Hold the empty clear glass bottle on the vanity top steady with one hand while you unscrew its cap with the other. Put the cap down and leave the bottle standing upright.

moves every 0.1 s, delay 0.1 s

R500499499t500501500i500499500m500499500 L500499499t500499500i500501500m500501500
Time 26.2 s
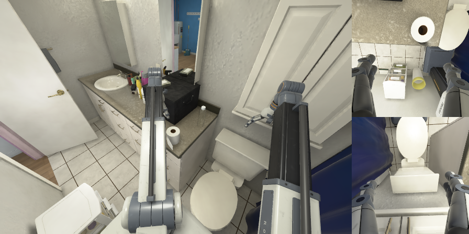C541 R619619365499600500424500565126t500425646i512574647m488574647e610567343 L478620404500600500576500435126t500575645i512426647m488426647e480569381

R499499500t500509500i500491500m500491500 L501498499500501500500t500491500i500509500m500509500
R497499501502499499500t500512500i500488500m500488500 L502498499500504500500t500488500i500512500m500512500
R491498507505497498500t500511500i500489500m500489500 L506498501500511500500t500489500i500511500m500511500
R482498516509494496500t500508499i500490499m500490499 L511499503500521500500t500491500i500511500m500511500
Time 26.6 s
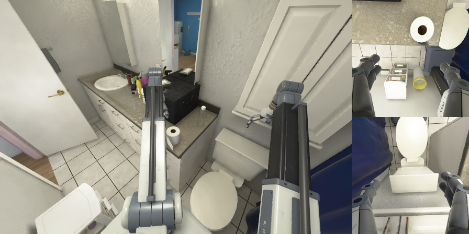C541 R619619366500600502423499564112t500435646i512564647m488564647e609567343 L478620404500600500573500432113t500566646i512436647m488436647e480568382

R471501527514491493500t500507500i500489500m500489500 L519499507500534500500t500493500i500511500m500511500
R461506536520488490500t500506500i500489500m500489500 L528500510500545499500t500494500i500511500m500511500
R454512543524487489500t500506500i500495500m500495500 L536501513500552499500t500494500i500511500m500511500
R451518547527486489500t500507500i500496500m500496500 L542502515501556499500t500494500i500504500m500504500
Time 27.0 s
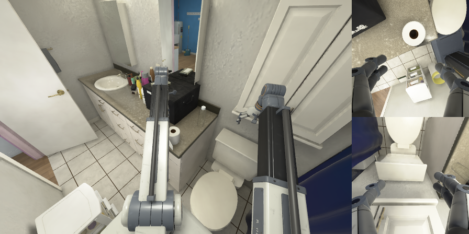C541 R606621379509596525415495552092t500443646i512552647m488552647e596569341 L488620408500600499529499404092t500557646i512448647m488448647e487568385

R450525549528485490500t500499500 L545504516501558500500t500493500i500504500m500504500
R449528549528485490500t500507501i500491500m500491500 L546506517500558500500i500500499m500500499
R449530549529486490500t500503500i500499500m500499500 L547506517500558500500t500497500i500506500m500506500
R449531549530486491500i500498500m500498500 L547507517500558499500i500502500m500502500
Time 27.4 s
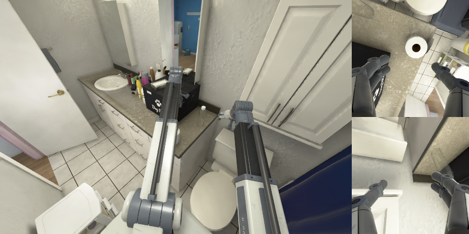C541 R585631401513578561405492531082t500447646i512547647m488547647e575586339 L507622416499600499448499414081t500550646i512452647m488452647e502570392

R451531548529487492500t500501499i500503500m500503500 L547508517501558499500i500502500m500502500
R454531545527488493500 L546508517501558499500t500490500i500507500m500507500
R461530537523489494500 L545508517500558499500t500497500i500499500m500499500
R471528527517491495500 L544507516500558499500
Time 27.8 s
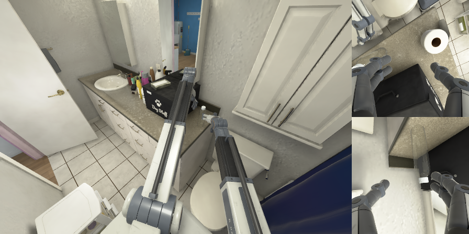C541 R565644421507548588401495511081t500450646i512548647m488548647e561612341 L526626423500600500402500482071t500546646i512457647m488457647e519572400

R482523517511494496500 L541507514501557500500
R491516508506497497500 L535508511501556500500
R497509502503499498500 L526506508501553499500
L517505505500548499500
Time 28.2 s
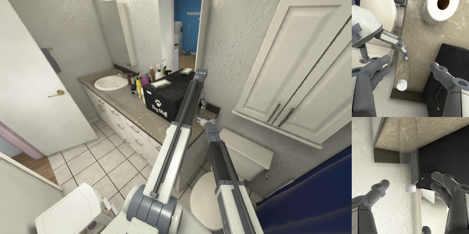C541 R558653428503535594400499503081t500450645i512548647m488548647e556628345 L542630430499600499420500560075t500546646i512454647m488454647e534575406

R499500499 L510504503500539500500
L505502501501528500500
L501500499501516499500
L499499498500507499500
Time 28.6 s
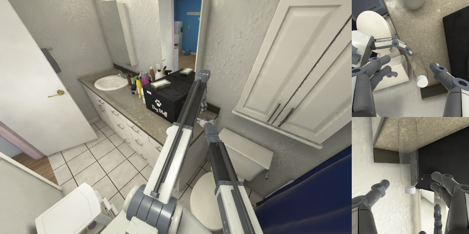C541 R558653428503534594400500503081t500450645i512548647m488548647e556630345 L546632431500600500459500591075t500547646i512454647m488454647e538577409

L499498498500502500500
hold
hold
hold
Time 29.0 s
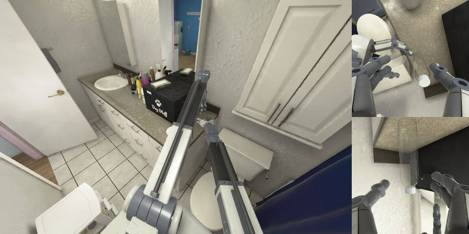C541 R558653428503534594400500503081t500450645i512548647m488548647e556630345 L546632431500600500462500593075t500547646i512454647m488454647e538577408

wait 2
R500497498
L500497497
R500497498
R500498498 L500497498
hold
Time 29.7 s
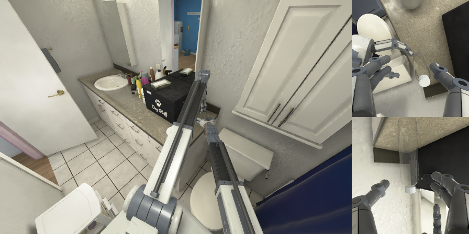C541 R558653428503534594400500503081t500450645i512548647m488548647e556629345 L546632431500600500462500593075t500547646i512454647m488454647e538577408

hold
R500502501
R501507505t500505500i500496500m500496500 Lt500497500i500504500m500504500
R502514514499500500500t500506500 Lt500490500i500511500m500511500
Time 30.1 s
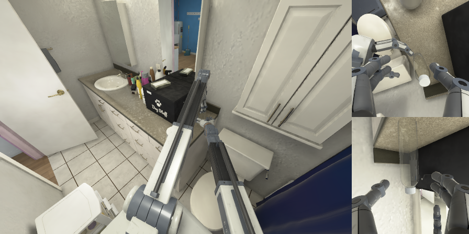C541 R558654429503534594400500503081t500450645i512548647m488548647e556630346 L546632431500600500462500593075t500547646i512454647m488454647e538577408

R502519522t500505500i500496500m500496500 Lt500495500i500505500m500505500
R502521527499500500500i500495500m500495500 Lt500499500
R502518528t500501500i500495500m500495500 Lt500499499i500501500m500501500
R501512526t500502500i500495500m500495500 Lt500489498i500508499m500508499
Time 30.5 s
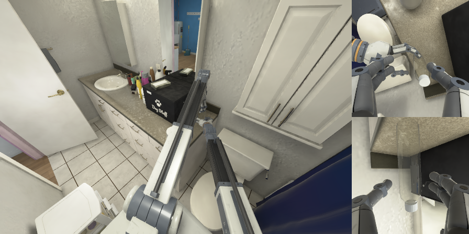C541 R559662439503536593400500503071t500455645i512543647m488543647e556636354 L546632431500600500462500593064t500541646i512460647m488460647e538577408

R501508521t500504500i500495500m500495500 Lt500497500i500503500m500503500
R500504512t500505500i500495500m500495500 Lt500495500i500505500m500505500
R500500504t500505500i500495500m500495500 Lt500502500i500500501m500500501
Rt500505500i500495500m500495500
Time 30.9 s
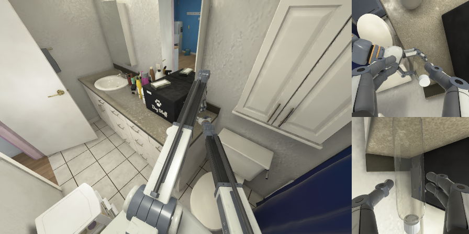C541 R559666447503536593400500503061t500459645i512538647m488538647e557640364 L546632431500600500462500593053t500535645i512465646m488465646e538577408

Rt500505500i500495500m500495500 Lt500501500i500499500m500499500
Rt500505500i500495500m500495500
Rt500499500i500495500m500499500
Rt500504499i500497499m500496499
Rt500514497i500490498m500489498
R500496499t500524494i500484496m500483496
R500494498t500526493i500482495m500481495
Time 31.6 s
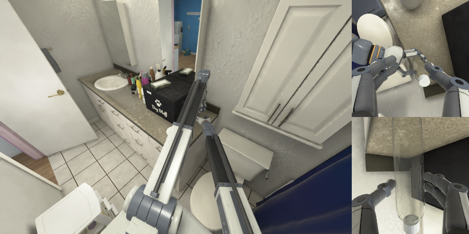C541 R559666447503536593400500503052t500463645i512532647m488533647e557640364 L546632431500600500462500593054t500536645i512465647m488465647e538577408

R498490495t500526493i500481495m500480495
R494488491500499500500
R486490481500498500500i500482496m500479495
R478492470500497500500
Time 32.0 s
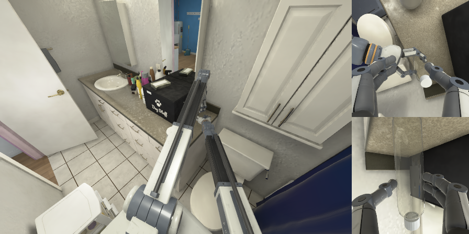C541 R557663444502536593400500502049t500466645i512530646m488533646e556638363 L546632431500600500462500593054t500536645i512465647m488465647e538577408

R474495464501497500500
R474498465501497500500
R481502474500497500500
R489504485
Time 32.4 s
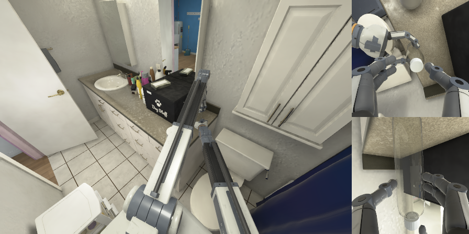C541 R547662431498536593400500498048t500466645i512530646m488532646e550637350 L546632431500600500462500593054t500536645i512465647m488465647e538577408

R496505493
R498504497
R499502499
R500501499
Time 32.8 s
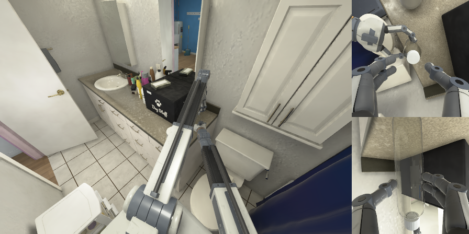C541 R545665428497536593400500497048t500466645i512530646m488532646e548639346 L546632431500600500462500593054t500536645i512465647m488465647e538577408

hold
hold
R500500499
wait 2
L499502500
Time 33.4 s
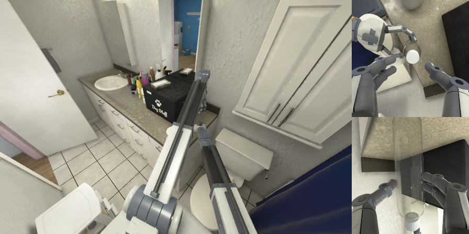C541 R545665428497536593400499497048t500466645i512530646m488532646e548639346 L546632431500600500462500593054t500536645i512465647m488465647e538577408

L499507500t500496500i500504500m500504500
L499514501t500495500i500505500m500505500
L499518501i500505500m500505500
L499519501t500495500i500505500m500505500
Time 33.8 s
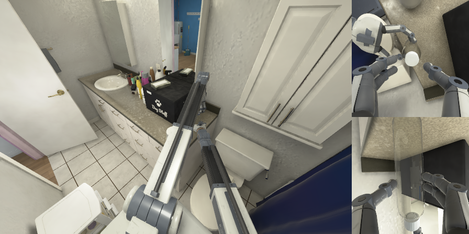C541 R539665425497536593400499497048t500466645i512530646m488532646e542639343 L539636428500600500462500593048t500533645i512468647m488468647e531579405

L499517500t500495500i500505500m500505500
L500510499t500495500i500505500m500505500
L500504499t500495500i500505500m500505500
Lt500495500i500505500m500505500
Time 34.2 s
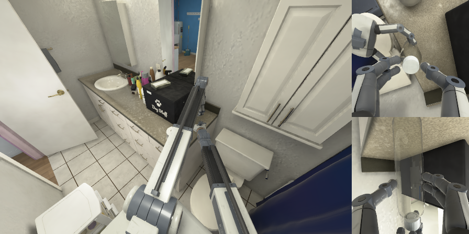C541 R545665428497536593400499497048t500466645i512530646m488532646e548639346 L545643432500600500462500593037t500527645i512473647m488473647e537586409

Lt500495500i500505500m500505500
Lt500500501i500505500m500505500
Lt500501500i500505500m500505500
Li500505500m500505500
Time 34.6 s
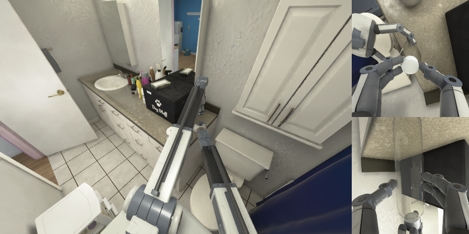C541 R545666428497536593400499497048t500466645i512530646m488532646e548639346 L545643432500600500462500593029t500525646i512479647m488479647e537586409

Li500505500m500505500
Lt500495499i500503499m500503499
Lt500485496i500508497m500508497
L500498499500499500500t500477491i500514494m500514494
L500498499500493500500t500475490i500517493m500517493
L500498498500485500500i500518493m500519493
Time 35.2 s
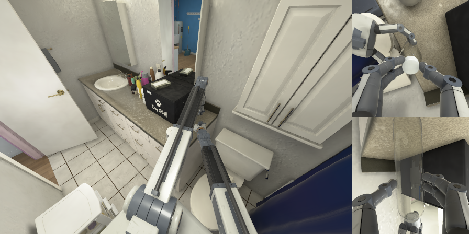C541 R545666429497536593400499497048t500466645i512530646m488532646e548639346 L545643432500600500462500592024t500523645i512482646m488482647e537586409

L500498498500474500500
L500497499500464500500
L500497499500455500500
L500497499500449500500
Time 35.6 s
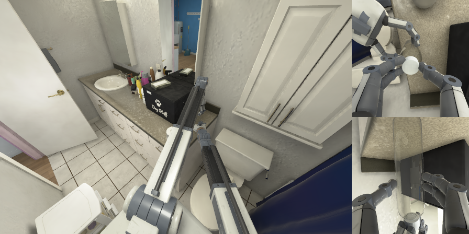C541 R545666428497536593400499497048t500466645i512530646m488532646e548639346 L545643432500600499433500574023t500522645i512483646m488482646e537587409

L500497498500447500500
L500497498500447500500
L500497499500447501500
L500497499500447501500
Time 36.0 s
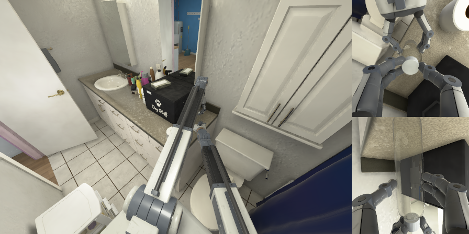C541 R545666428497536593400499497048t500466645i512530646m488532646e548639346 L545643432500600500400501509023t500522645i512483646m488482646e537586409

L500498499500447500500
L500497498500447500500
L500497498500447500500
L500498498500447500500
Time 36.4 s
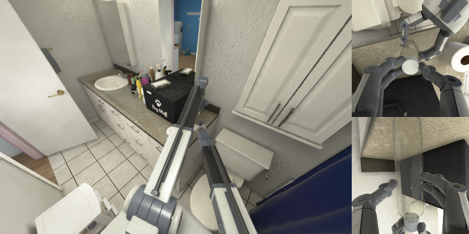C541 R545666428497536593400499497048t500466645i512530646m488532646e548639346 L545643432500600500422500437023t500522645i512483646m488482647e537586409

L500498498500447500500
L500497499500447500500
L500498499499447500500
L500498498499447500500
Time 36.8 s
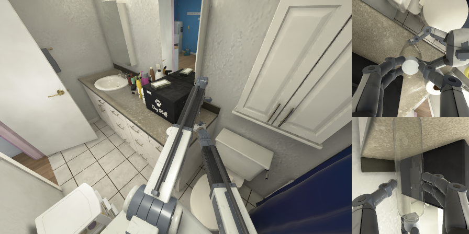C541 R545666428497536593400499497048t500466645i512530646m488532646e548639346 L545643432500600500487500401023t500522645i512483646m488482647e537586409

L499498498500447500500
L500498498500447500500
L500498498500447500500
L500498498499447500500
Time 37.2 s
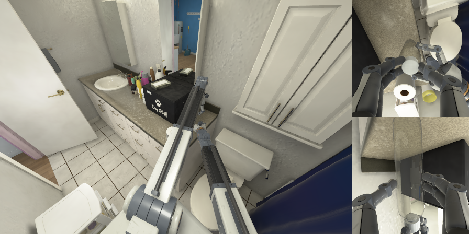C541 R545666428497536593400499497048t500466645i512530646m488532646e548639346 L545642432500600500560500420023t500522645i512483646m488482646e537586409

L500498498499447500500
L500498499500447500500
L500498499500448500500
L501498498500448500500
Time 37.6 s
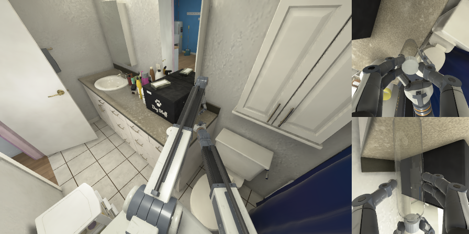C541 R545666428497536593400499497048t500466645i512530646m488532646e548639346 L545642432500600500599500484023t500522645i512483646m488482646e537586409

L500498498500447500500
L500498498500448500500
L500498499500454500500
L500498499500462500500
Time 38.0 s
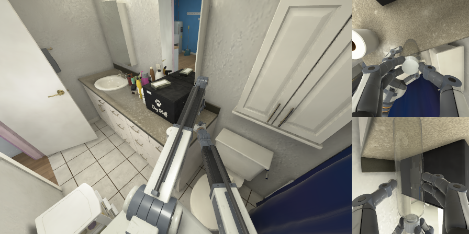C541 R545666428497536593400499497048t500466645i512530646m488532646e548639346 L545642432500600500583500556023t500522645i512483646m488482647e537586409

L500496499500477500500
L500494499
L501493499
L500493499
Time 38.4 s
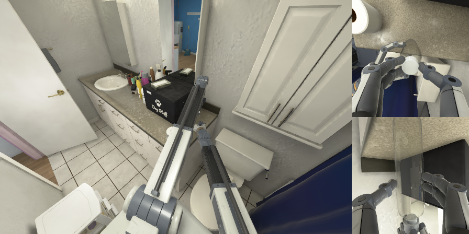C541 R545666429497536593400499497048t500466645i512530646m488532646e548639346 L545641432500600500558500582023t500522645i512483646m488482647e537585409

hold
hold
hold
L500495498
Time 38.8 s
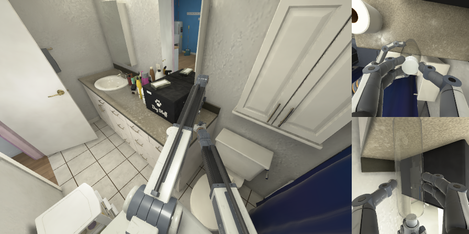C541 R545666429497536593400499497048t500466645i512530646m488532646e548639346 L545640432500600500558500581023t500522645i512483646m488482647e537584409

L500492499
L497488500
R500499499 L493487501500499500500m500519492
R500497499 L484490502500497500500
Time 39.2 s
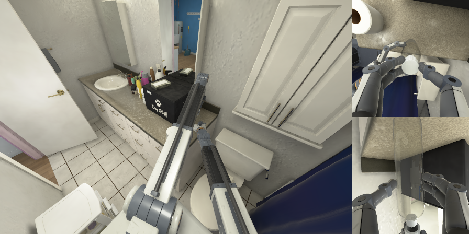C541 R545666429497536593400499497048t500466645i512530646m488532646e548639346 L544637432500600500558500581023t500522645i512483646m488482647e537582409

R501494500 L477496504500495500500
R504490504 L472505506500495500500
R508488509501501499500 L471516506500495500500
R516490519501502499500 L474535505500495500500
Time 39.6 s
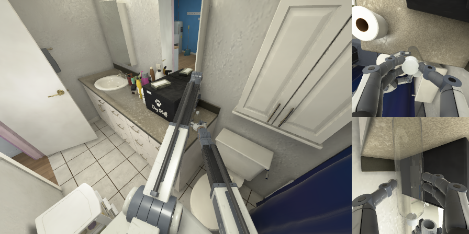C541 R546664430497536593400500497048t500466645i512530646m488532647e549638347 L535637434500600500553500585023t500522645i512483646m488482646e530581411

R523494528500503500500 L480551503501496500500
R526497533500503500500 L488562502
R525500531500503500500 L495565500
R518502520501503500500 L499565499
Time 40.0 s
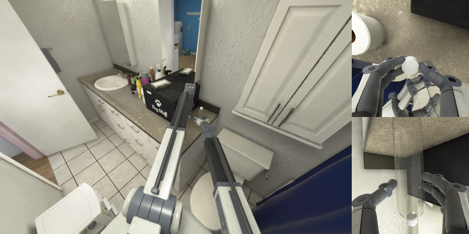C541 R555663442501536593400500501048t500466645i512530646m488532647e554637358 L527660436500600500549500587023t500522645i512483646m488482646e522598412

R509503509 L500563498
R502504501 L500555497
R501504499t500519495i500487497m500484496 L500543498
R500503498t500506499i500496499m500495499 L500527499
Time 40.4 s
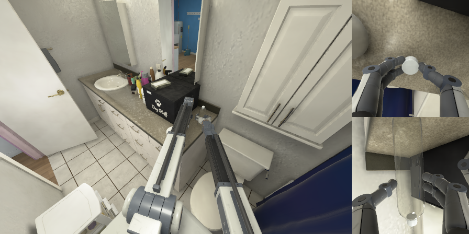C541 R559665447503536593400500503048t500466645i512530646m488532647e557639364 L527685436500600500549500587023t500522645i512483646m488482646e522621412

R500501498t500499500i500501500m500501500 L500513499
Rt500498500i500502500m500502500 L500506498
R500501499t500497500i500503500m500503500 L500503499t500483494i500513496m500515495
Rt500496500i500504500m500504500 L500501499t500494499i500505499m500505499
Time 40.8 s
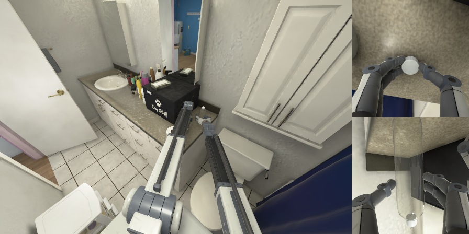C541 R559666447503535593400500503053t500463645i512532646m488534647e557640364 L527692436500600500549500587023t500522645i512483646m488482646e522628412

Rt500488500i500514500m500512500 Lt500501500i500499500m500499500
Rt500480500i500521500m500519500 Lt500502500i500498500m500498500
Rt500485500i500518500m500516500 Lt500503500i500497500m500497500
Rt500492500 Lt500504500i500496500m500496500
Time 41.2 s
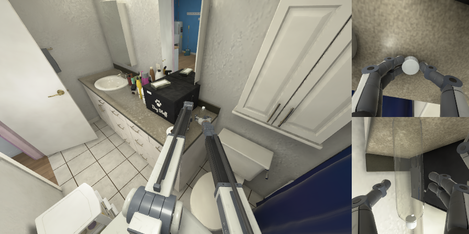C541 R559666447503536593400500503081t500449645i512547647m488548647e557640364 L527692436500600500549500587028t500525646i512481646m488480647e522628412

Lt500511500i500486500m500487500
Lt500508500i500488500m500489500
Lt500504500i500491500
Li500497500
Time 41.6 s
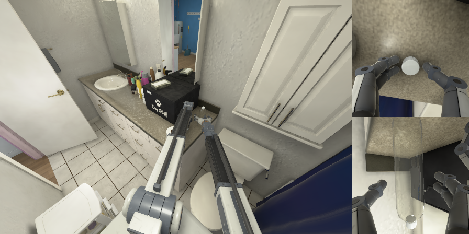C541 R559666447503536593400500503092t500445645i512554646m488553647e557640364 L527692436500600500549500587047t500534646i512469647m488470647e522629412

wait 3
R500498497
R500496494 L500497499
R499492484 L500493499
R499488472 L500486499t500504500i500496500m500496500
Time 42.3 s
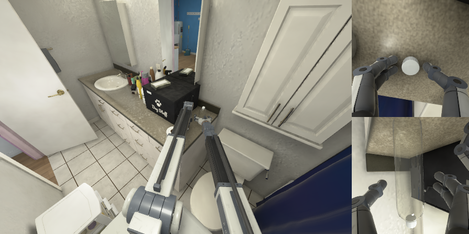C541 R559666446503536593400500503092t500445645i512554646m488554647e557640363 L527692436500600500549500587048t500533646i512468647m488468647e522629412

R499484462 L500468498t500511500i500489500m500489500
R499482456 L500451498
R498481455 L500441499
R498482457 L500440499
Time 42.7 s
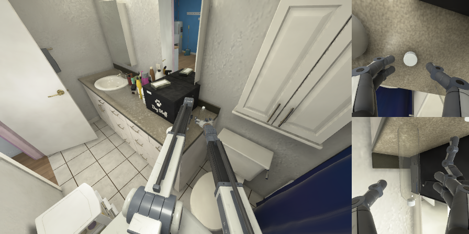C541 R559661432503535593400500503092t500445645i512554646m488554647e556635349 L527681436500600500549500587063t500541646i512461647m488460647e522619411

R499485465 L500444499
R499489475 L500452498
R500494487 L500469499
L500486499
